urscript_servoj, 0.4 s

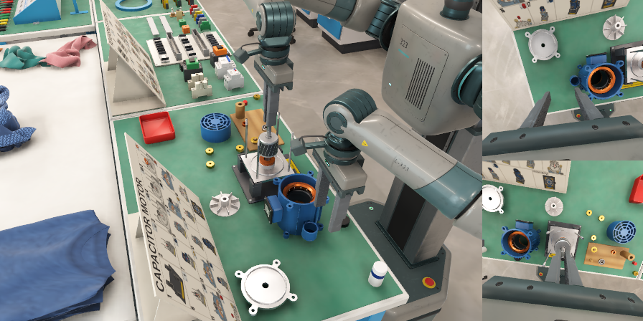R joints 109 17 -93 101 109 -89 83, 540 1 1032, 0 0 -100, 0 -100 0, 10. L joints 91 55 -77 118 98 -102 -119, 520 292 976, 0 -1 -100, -5 -100 1, 62. Torso joints 634. Base. Camera 878 769 1621, -24 -71 -66, -95 32 0
servoj([1.9066, 0.2940, -1.6157, 1.7626, 1.8944, -1.5591, 1.4559]) # right
rq_move(236) # right
servoj([1.5960, 0.9600, -1.3431, 2.0600, 1.7019, -1.7778, -2.0713]) # left
rq_move(132) # left
set_torso([0.634])
set_base([0.000, 0.000, 0.0000])

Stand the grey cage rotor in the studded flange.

servoj([1.8930, 0.2949, -1.6228, 1.7740, 1.8788, -1.5484, 1.4639]) # right
rq_move(255) # right
servoj([1.5959, 0.9604, -1.3431, 2.0613, 1.7017, -1.7776, -2.0705]) # left
set_base([0.000, 0.000, 0.0001])
